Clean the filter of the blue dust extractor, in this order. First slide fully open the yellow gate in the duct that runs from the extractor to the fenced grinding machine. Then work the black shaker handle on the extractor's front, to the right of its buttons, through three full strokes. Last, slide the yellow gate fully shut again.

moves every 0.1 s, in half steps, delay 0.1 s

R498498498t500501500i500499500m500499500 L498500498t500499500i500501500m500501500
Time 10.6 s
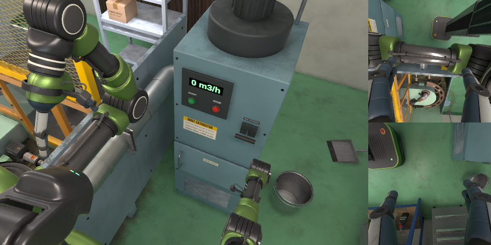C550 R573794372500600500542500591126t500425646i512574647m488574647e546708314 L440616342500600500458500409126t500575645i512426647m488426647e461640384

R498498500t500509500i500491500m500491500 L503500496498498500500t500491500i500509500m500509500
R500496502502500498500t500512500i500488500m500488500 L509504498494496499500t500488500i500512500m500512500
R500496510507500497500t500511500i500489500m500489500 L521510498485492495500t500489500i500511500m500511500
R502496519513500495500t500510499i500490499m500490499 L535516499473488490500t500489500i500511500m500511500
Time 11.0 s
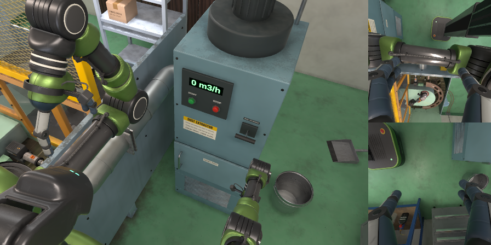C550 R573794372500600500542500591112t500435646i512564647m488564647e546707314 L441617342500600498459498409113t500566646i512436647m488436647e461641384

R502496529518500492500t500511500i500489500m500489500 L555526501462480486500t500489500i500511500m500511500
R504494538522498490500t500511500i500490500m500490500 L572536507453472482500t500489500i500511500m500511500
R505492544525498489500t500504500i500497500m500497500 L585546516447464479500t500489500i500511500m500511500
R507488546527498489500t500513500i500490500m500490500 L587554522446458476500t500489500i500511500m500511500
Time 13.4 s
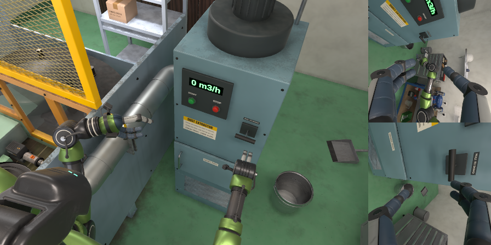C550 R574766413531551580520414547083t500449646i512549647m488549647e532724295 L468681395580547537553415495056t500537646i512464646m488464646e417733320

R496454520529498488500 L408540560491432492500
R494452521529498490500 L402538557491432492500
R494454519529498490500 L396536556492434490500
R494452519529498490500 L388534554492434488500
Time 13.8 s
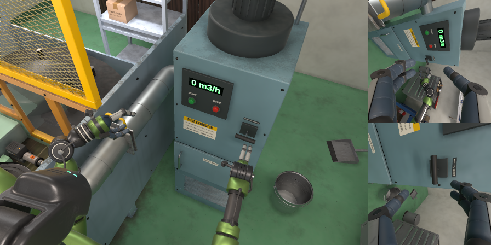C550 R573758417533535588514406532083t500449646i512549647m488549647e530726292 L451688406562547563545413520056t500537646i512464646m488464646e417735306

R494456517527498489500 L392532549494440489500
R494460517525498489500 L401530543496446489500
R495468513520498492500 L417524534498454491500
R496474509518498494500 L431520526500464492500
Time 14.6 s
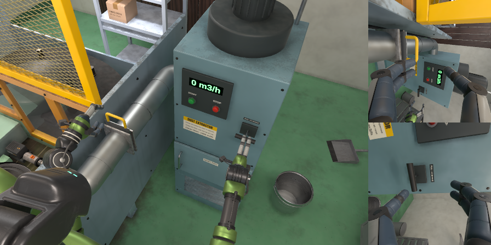C550 R572747422534511593504401510083t500449646i512549647m488549647e529728289 L424696419529545584520411541056t500537646i512464646m488464646e419735295

hold
R500498498
hold
hold
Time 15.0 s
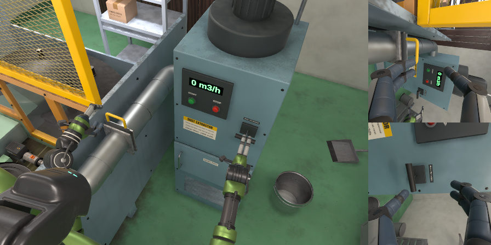C550 R572747422534511593504401510083t500449646i512549647m488549647e529728289 L423696419528545585519411541056t500537646i512464646m488464646e419735295

hold
hold
R499496496 L499498494
hold
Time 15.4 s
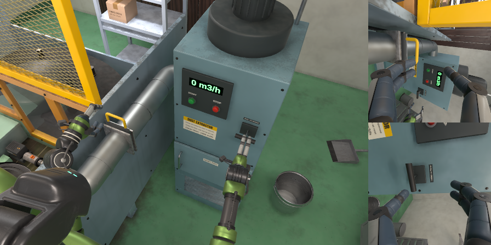C550 R572747422534511593504401510083t500449646i512549647m488549647e529728289 L423696419528545585519411541056t500537646i512464646m488464646e419735295

hold
R501498496
L500498498
hold
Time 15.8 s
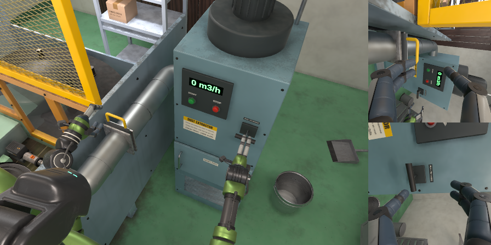C550 R572746422534511593504401510083t500449646i512549647m488549647e529728289 L423696419528545585519411541056t500537646i512464646m488464646e419735294

R500500498
R500510498e502510502 L500510498e499512504
R500526498e502528502 L501526496e499528504
R498546498e502544502 L501546496e500546500
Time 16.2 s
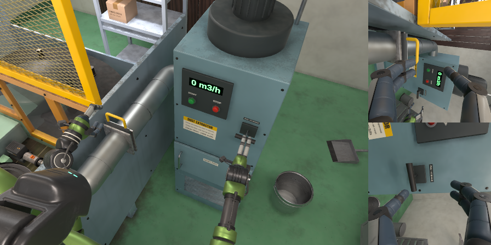C550 R572747422534511593504401510083t500449646i512549647m488549647e529728289 L423697419528545585519411541056t500537646i512464646m488464646e419735294

R500558498e500552500 L499558496e500552498
R500562498e500554500 L498562498e501554496
R500558498e500554500 L498558498e500554498
R498544498e500552500 L498544498e498554508
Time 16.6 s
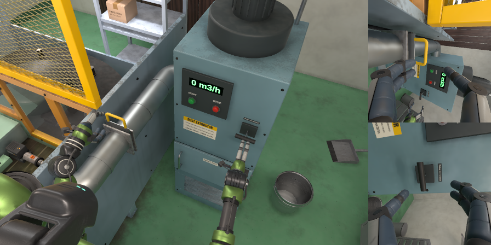C550 R572758422534511593504401510083t500449646i512549647m488549647e529736289 L423707419528545585519411541056t500537646i512464646m488464646e419743294

R498524498e502538502 L500524498e498540510
hold
L501500496
hold
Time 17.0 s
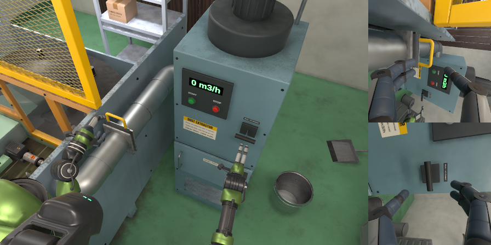C550 R572762422534511593504401510083t500449646i512549647m488549647e529744289 L423712419528545585519411541056t500537646i512464646m488464646e419751295

hold
hold
R502500500t500502500i500497500m500497500 L505506513t500497500i500503500m500503500
R503502507t500504500i500496500m500496500 L512512531t500495500i500505500m500505500
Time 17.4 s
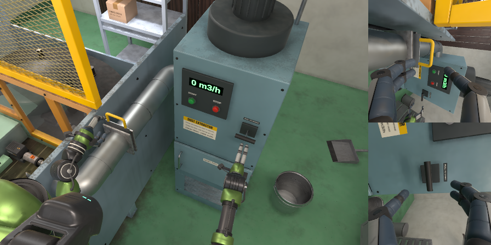C550 R572762422534511593504401510083t500449646i512549647m488549647e529743289 L423712419528545585519411541056t500537646i512464646m488464646e419751294

R506504518i500496500m500496500 L519522555t500495500
R510506531t500504500i500496500m500496500 L526530571t500495500i500505500m500505500
R513508544t500504500i500495500m500495500 L528536581t500495500i500505500m500505500
R518510553t500504500 L530540582t500495500
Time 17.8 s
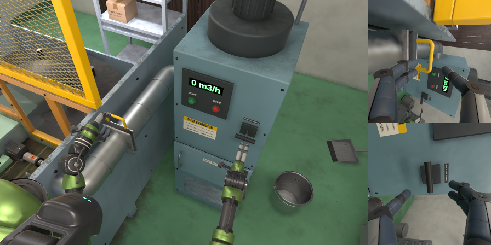C550 R573763426534510593504401510075t500453646i512545647m488545647e529742292 L427716429528545585519411541045t500532646i512470646m488470646e418751300

R518512559t500504500i500495500m500495500 L526536571t500495500i500504500m500504500
R520510559t500504500i500495500m500495500 L521530557500500500500t500495500i500504500m500504500
R520508559502500502500t500505500i500495500m500495500 L513518537t500495500i500504500m500504500
R521508557t500505500i500495500m500495500 L507512524t500495500i500504500m500504500
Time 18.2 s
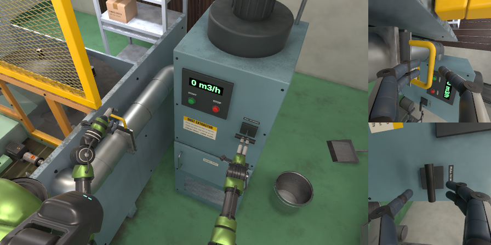C550 R576765437534510593504401510064t500458646i512540647m488540647e532736302 L431722442528545585519411541034t500526646i512474646m488474646e417750308

R519506553t500505500i500495500m500495500 L504506509t500495500i500504500m500504500
R517504546t500505500i500495500m500495500 Lt500495500i500504500m500504500
R515502538t500505500i500495500m500495500 Lt500495500i500504500m500504500
R512500529t500505500i500495500m500495500 Lt500495500i500504500m500504500
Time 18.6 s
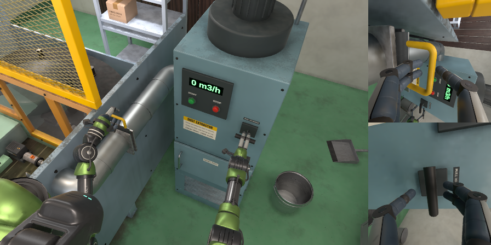C550 R579767446534510594505400509053t500464646i512534647m488534647e536728313 L432724444528545585519411541024t500520646i512479646m488479646e417750311

R508500520t500506500i500495500m500495500 Lt500495500i500504500m500504500
R506498511t500506500i500494500m500494500 Lt500495500i500504500m500504500
Rt500506500i500494500m500494500 Lt500495500i500504500m500504500
Rt500506500i500494500m500494500 Lt500495500i500504501m500504501
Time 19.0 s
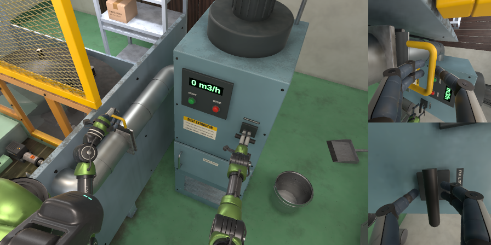C550 R581767450534510594505401509041t500470646i512528647m488528647e538722319 L432724444528545585519411541014t500514646i512483646m488483646e417750311

Rt500506500i500494500m500494500 Lt500495500i500504500m500504500
Rt500506500i500494500m500494500 Lt500495500i500505500m500505500
Rt500506500i500494500m500494500 L500498498t500495500i500506500m500506500
Rt500506500i500494500m500494500 L500496498i500505500m500505500
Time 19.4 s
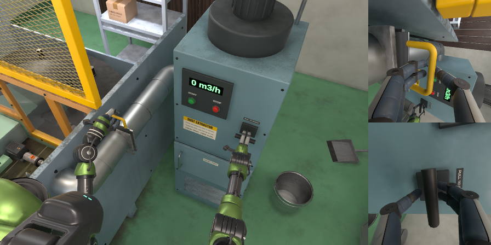C550 R581767450534510593505401509027t500477646i512522647m488522647e538721319 L431724444528545585519411541003t500508646i512488647m488488647e417750311

Rt500506500i500494500m500494500 L500490498i500505500m500505500
Rt500506500i500494500m500494500 L500480498i500506500m500506500
Rt500506500i500494500m500494500 L501458496t500494497i500504498m500504498
Rt500506500i500494500m500499500 L501434496t500487493i500509495m500509495
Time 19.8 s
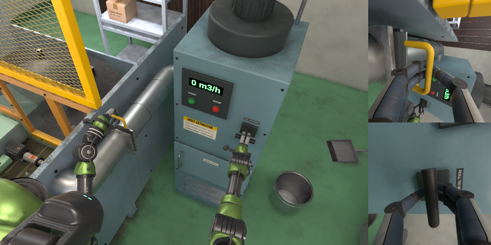C550 R581767450534510593505401509014t500484646i512515647m488516647e538721319 L432722444528545585519411541000t500506646i512493647m488494647e417750311

R499500496t500506499i500494499m500500499 L500414498t500478488i500517491m500516492
Rt500506499i500494499 L499404494t500480487i500523488m500521489
Rt500506500i500494500 L499402494t500483489m500521490
Ri500495500 L498398489t500486491
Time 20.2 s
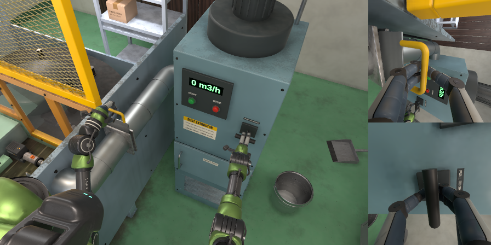C550 R581767451534510593505401509004t500491645i512508646m488517647e538721319 L432710445528545585519411541000t500496641i512491647m488492646e417749317

Rt500503499i500498499m500495499 L496404489
Rt500510494i500493496m500488496 L497414487
Rt500518488i500487492m500481493 L498430489i500521490
Rt500520486i500485491m500479491 L498442489
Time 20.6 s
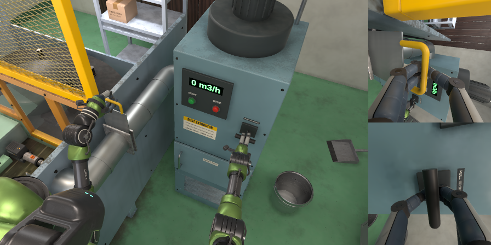C550 R581767451534510593505401509000t500495644i512504645m488516647e538722319 L432696445528545585519411541000t500496641i512492646m488493646e416747327

Rt500520488i500485492m500478491 L498454489
L498466489
Ri500487494
Ri500488494 L498484489
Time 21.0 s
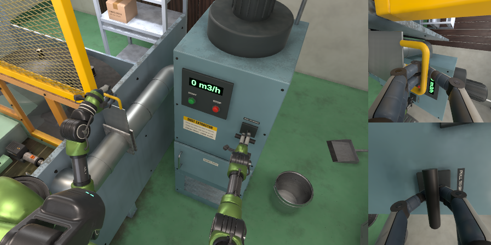C550 R581767451534510593505401509000t500496644i512502644m488515646e538721319 L432690445528545585519411541000t500496641i512492646m488494646e416745332

hold
hold
R491496476
R481496455
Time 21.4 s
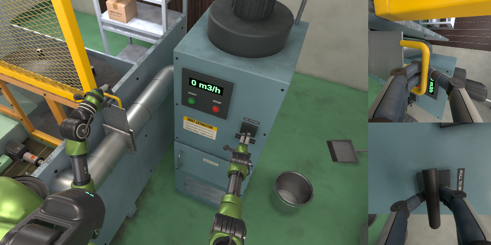C550 R581767451534510593505401509000t500496644i512502644m488515646e538722319 L432690445528545585519411541000t500496641i512492646m488494646e416745333

R467496426 L497490487t500485490
R458496407 L497490487i500520490
R458496409
R465496423
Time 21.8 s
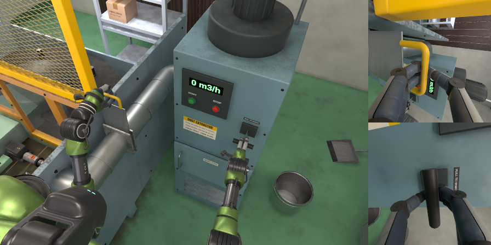C550 R577767441534511593505401509000t500495644i512502644m488515647e534731309 L432690445528545585519411541000t500496641i512492646m488494646e416745333

R477496446 Lm500518491
hold
Rt500521487i500485492
hold
